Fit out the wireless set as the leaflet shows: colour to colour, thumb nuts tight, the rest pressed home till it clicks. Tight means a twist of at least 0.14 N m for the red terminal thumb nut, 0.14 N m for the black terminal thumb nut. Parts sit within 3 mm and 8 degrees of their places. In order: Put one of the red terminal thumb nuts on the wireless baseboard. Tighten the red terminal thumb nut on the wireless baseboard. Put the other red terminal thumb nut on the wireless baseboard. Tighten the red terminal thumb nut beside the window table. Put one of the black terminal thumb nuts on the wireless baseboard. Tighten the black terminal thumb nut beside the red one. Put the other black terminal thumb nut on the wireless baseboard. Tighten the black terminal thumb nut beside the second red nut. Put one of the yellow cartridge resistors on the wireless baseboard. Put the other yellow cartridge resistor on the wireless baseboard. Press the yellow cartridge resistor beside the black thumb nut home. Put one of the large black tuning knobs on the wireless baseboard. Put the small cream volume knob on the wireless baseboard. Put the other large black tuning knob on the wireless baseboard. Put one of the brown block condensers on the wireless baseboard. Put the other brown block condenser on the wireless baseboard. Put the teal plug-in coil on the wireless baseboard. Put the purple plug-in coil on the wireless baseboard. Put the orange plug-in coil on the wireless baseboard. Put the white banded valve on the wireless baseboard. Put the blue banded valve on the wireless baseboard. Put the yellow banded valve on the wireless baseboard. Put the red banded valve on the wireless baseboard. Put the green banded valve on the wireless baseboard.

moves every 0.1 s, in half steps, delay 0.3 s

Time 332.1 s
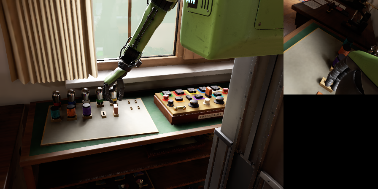C525 R474620493511599490405507470025t515527624i523567625m506567625r490540566e521511483

R503540498510508512500t500504500i500496500m500496500
R501534497508506509500t500508500i500492500m500492500
R499524498506504506500t500505499i500498499m500498499
R500512500502502503500t500501500i500498500m500498500
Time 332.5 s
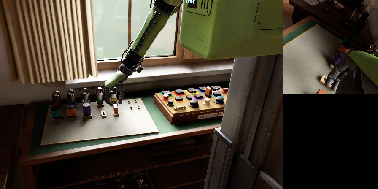C525 R474625493505600496404504473025t515527624i523567625m506567625r490540566e525515481

R500504500i500496500m500495500
Rt500498501i500497501m500496501
Ri500495500m500498500
Rt500506498i500499499
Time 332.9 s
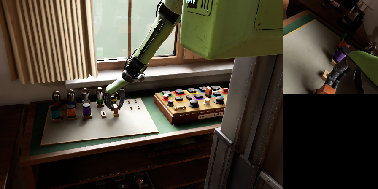C525 R474630493500600500403500477015t515532624i523562625m506563625r490540566e529522478

Rt501513496i499498498m500497498r500500497
Rt501517495i499496498m499494497
Rt501513496i499494498r500500497
R500498500i499493498m499493497r500500497
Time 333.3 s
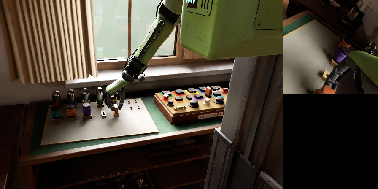C525 R474630493500600500403500477013t515530625i524559626m506559625r490540566e529522478

R500488500498498497500
R500478500496494493500m500493497r500500497
R513476501493492493500
R527480502490490492500r500501497
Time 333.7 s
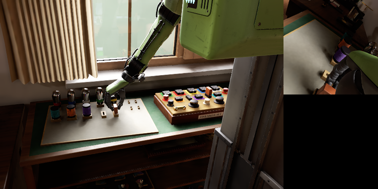C525 R474630493500600500403500477011t515534624i523560625m506560625r490540562e529522478

R545488504491490494500
R554496503494490494500
R538498500495494496500r500501498
hold
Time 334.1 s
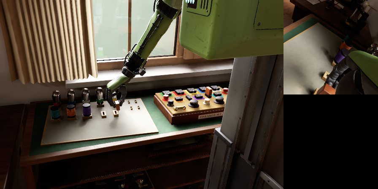C525 R477626493505600495404503471011t515533624i523560625m506560625r490540559e527516481

hold
Rr500501499
R500500500
hold
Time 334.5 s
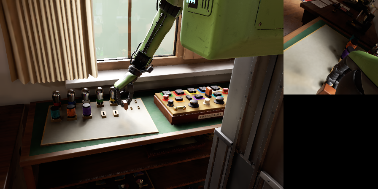C525 R484625493508599492406505467011t515533624i523560625m506560625r490542556e529515481

R500496500
R500484500e500484500
R500468500e500468500
R501452497e497454502
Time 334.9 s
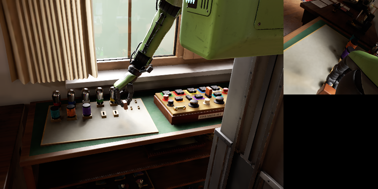C525 R484625493508599492406505467011t515533624i523560625m506560625r490543555e529515481

R501444497e495448503
R502446499e495450503
R502452499e498454501
R502454499e500456500
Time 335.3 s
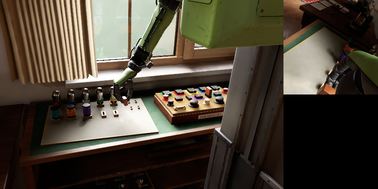C525 R484619494508599492406505466011t515533624i523560625m506560625r490543555e528509481

R501462497e503462498
R501476497e505476497
hold
R500500500
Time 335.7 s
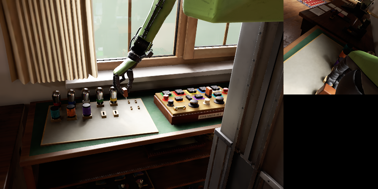C525 R484608494509599491406505466011t515533624i523560625m506560625r490543555e528498481

hold
hold
hold
B497500500
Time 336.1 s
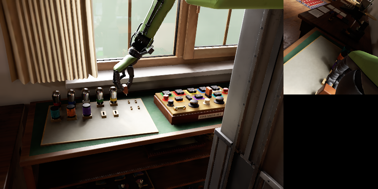C525 R484605493508599492406505467011t515533624i523560625m506560625r490543555e529495481

B489500500
B477500500
B465500500
B455500500
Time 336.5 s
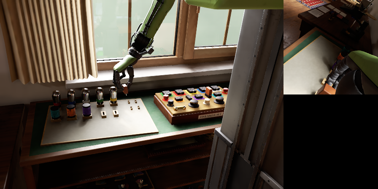C525 R484605493508599492406505467011t515533624i523560625m506560625r490543555e529495481

B447500500
Rt500512496 B441500500
B437500500
B436500500
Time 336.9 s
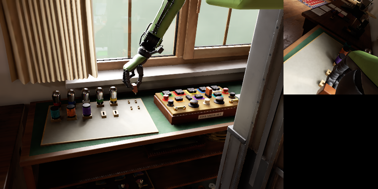C525 R497605498508599492406505466011t515533624i523560625m506560625r490543555e542495486

B436500500
B440500500
B446500500
B454500500
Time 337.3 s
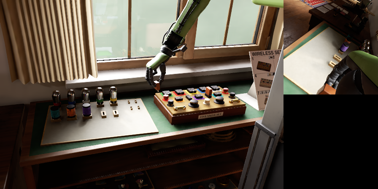C525 R523605507508599492406505466011t515533624i523560625m506560625r490543555e567495495

B463500500
B474500500
B486500500
hold
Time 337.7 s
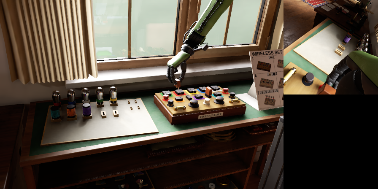C525 R546605515508599492406505466011t515533624i523560625m506560625r490543555e590495502

hold
hold
hold
hold
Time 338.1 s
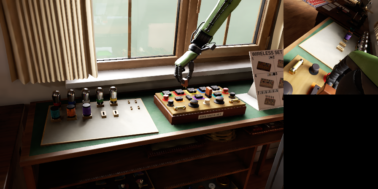C525 R553605517508599492406505467011t515533624i523560625m506560625r490543555e597495505

hold
hold
hold
R512502497499496503500
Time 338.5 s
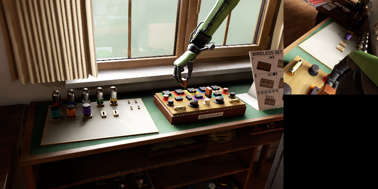C525 R553605517508599492406505466011t515533624i523560625m506560625r490543555e597495505

R527508497500492504500
R538522497503496508500
R542536495505500511500
R528538496508504512500
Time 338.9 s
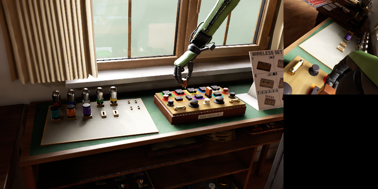C525 R553605517508599492406504465011t515533624i523560625m506560625r490543555e598496505

R512532497508504509500
R501518497
R499506498
R500500500500502500500
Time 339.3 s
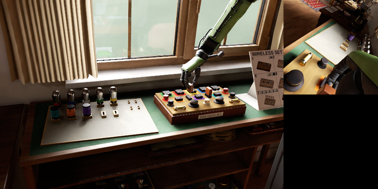C525 R561612516500600495407499464011t515533624i523560625m506560625r490543555e605503501

hold
R500500500500500500500
hold
R500502500498502501500
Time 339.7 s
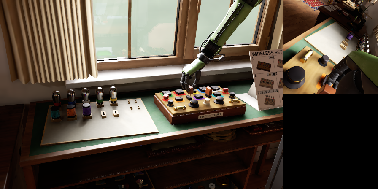C525 R561614516498600497406498466011t515533624i523560625m506560625r490543555e606506499

R502504499499502503500
R502506499
R502508499501502502500
R501510497502502503500
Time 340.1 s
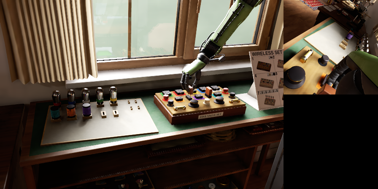C525 R561615516498600497406497466011t515533624i523560625m506560625r490543555e606506499

R501510497504500502500
hold
hold
R503508498501502502500t502514496i499492498m500492496
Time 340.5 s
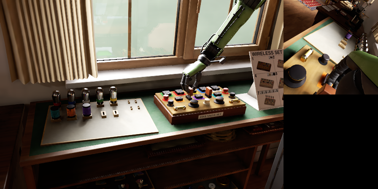C525 R561616516496600498406495467011t514533624i523560625m506560625r490543555e607508498

R503514498t503521492i498489496m499488494
R502514496502502503500t503523492
R501508497504500502500i498488495
R502506499
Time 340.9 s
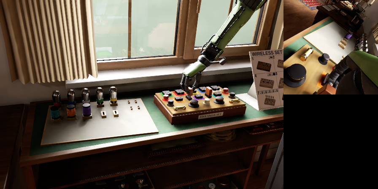C525 R561617516495600499406495467011t514533624i523559625m506559625r490543555e607509497

R502506499
hold
hold
R503502501
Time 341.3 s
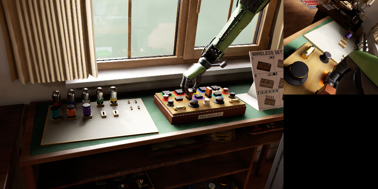C525 R561619516494600501406494468010t514534624i523559625m505559624r490543555e607511496

R503498501
R503498501499500498500
R503496501
hold
hold
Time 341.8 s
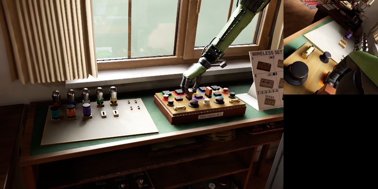C525 R561619516494600501406495468010t515534624i523559625m505559625r490543555e607511496

R502498499498500501500t502517494i499490497m500491496
Rt500506498i500497499m500497499
Rt500499500i500501500m500501500
R502496499t500498500i500502500m500502500
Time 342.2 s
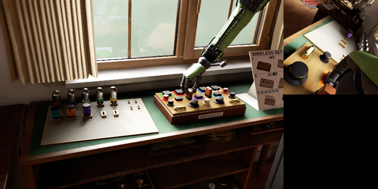C525 R561619516495600500406495468010t515534624i523560625m505559625r490543555e607511496

R500484500498498497500t500497500i499503500m500503500
R496470500495496492500t500496500i500503500m500503500
R474458500495500484500m500502499
R447456496499506479500m500502500r500498505
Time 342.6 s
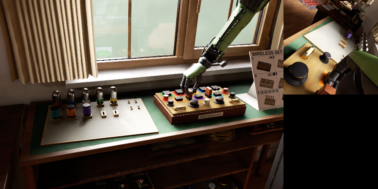C525 R561618516495600499406495468015t514532624i523563626m505562626r490543555e607511496

R423472490504518483500m501501500r500497506
R408490486507530493500t501496501i500504500m501505501r500497507
R405504485511540502500t501490501i500510500m501510500r500500506
R413510487512546507500
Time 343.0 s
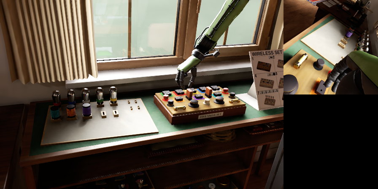C525 R554610515507600497405506470021t514529624i523565626m505565625r490541558e602500503

R434514490508544509500t500493500
R455514493504534507500m500502500r500500501
R476510496502520503500
R492504498501506502500
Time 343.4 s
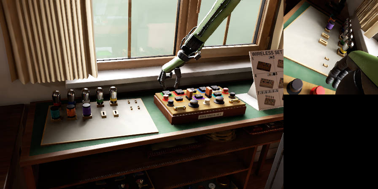C525 R535611513505600502400505501039t515520625i523574626m506574625r490540565e595500503

hold
R500500500
hold
B505500500
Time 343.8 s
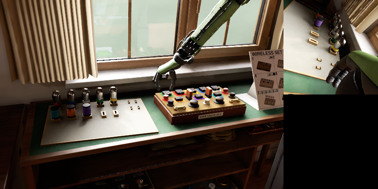C525 R530612512503600503401503513041t515518625i523575626m506575625r490540566e595505501

B514500500
B525500500
B535500500
B543500500
B551500500
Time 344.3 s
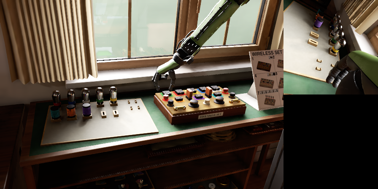C525 R529612511503600503401502513041t515518625i523575626m506575625r490540566e593505500

B557500500
B562500499
B565500499
B567500500
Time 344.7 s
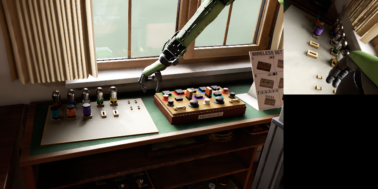C525 R511612505503600503401502513041t515518625i523575626m506575625r490540566e576505494

B568500500
B567500500
B563500499
B558500500
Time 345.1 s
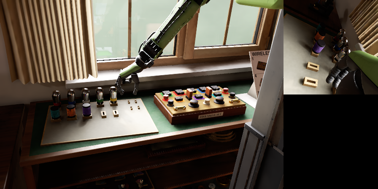C525 R484612496503600503401503513041t515518625i523575626m506575625r490540566e550505485

B552500500
B545500500
B537500499
B528500500
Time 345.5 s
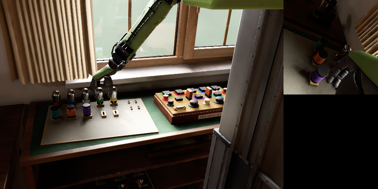C525 R458612487503600503401503513041t515518625i523575626m506575625r490540566e523505476

B518500500
hold
hold
hold
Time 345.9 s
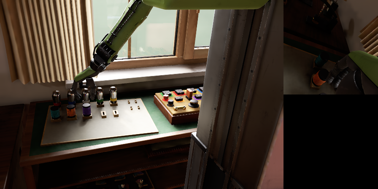C525 R442612482503600503401503513041t515518625i523575626m506575625r490540566e508505471

hold
hold
hold
hold
